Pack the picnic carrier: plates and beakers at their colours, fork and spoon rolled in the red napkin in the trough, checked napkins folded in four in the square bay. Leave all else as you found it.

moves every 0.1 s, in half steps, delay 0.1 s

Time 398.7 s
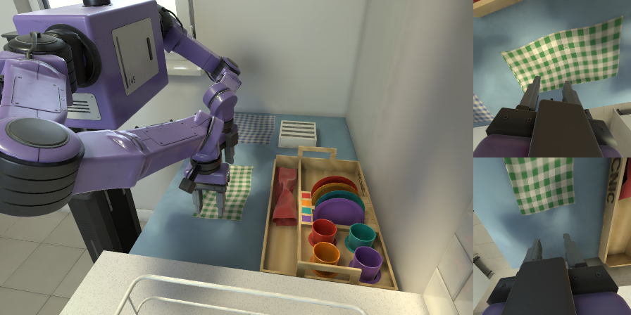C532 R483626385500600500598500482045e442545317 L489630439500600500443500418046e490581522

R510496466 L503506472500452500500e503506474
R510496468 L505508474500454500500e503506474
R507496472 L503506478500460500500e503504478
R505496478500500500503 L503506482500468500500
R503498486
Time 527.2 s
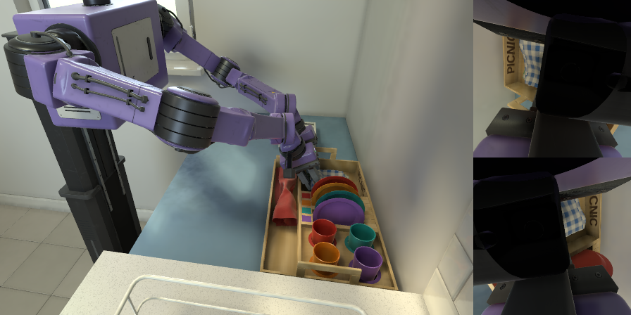C532 R555634420550587504586451484019e480550358 L559634439544586477414549516019e490580523

R482470503 L482468503e497498512
R480466505 L482466503e497498512
R482462503502500504500 L482464503502500502500e502496510
R488458499502500508500 L488458505502500508500e508490504
R492454498503500516500 L494452508503500514500
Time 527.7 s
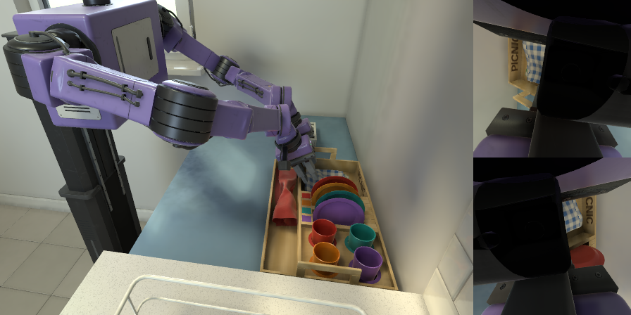C532 R552627420550587505586451484019e480546355 L556628440544587477414548516019e490580525

R498450496503500520500 L502450508505500520500
R502454496503500522500 L506452508505500520500
R504460496503500518500 L506460506503500518500
R502472498503500514500 L504470506503500514500
L502482502502500508500
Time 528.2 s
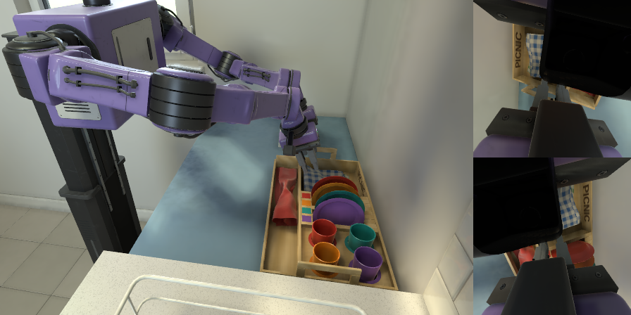C532 R551618420539592506591463483019e480541354 L555618441534592479409538517019e494575525

hold
L500498500
hold
hold
R484492493500500506505e498500494 L500506500504498506496
R469482484497500514515e493492484 L502512502509498512490e507500474
